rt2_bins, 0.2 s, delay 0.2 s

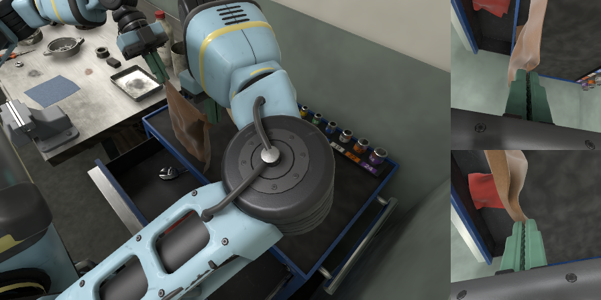R 457 -66 367, -1 -10 -99, 100 -1 -1, 2. L 458 131 365, -1 -68 -73, 100 -2 0, 2. Base. Camera 188 -381 761, 44 45 -78, 73 -69 1

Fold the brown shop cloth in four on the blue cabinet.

0 141 128 114 128 128 128 255 142 127 115 128 128 128 254 128 128 128
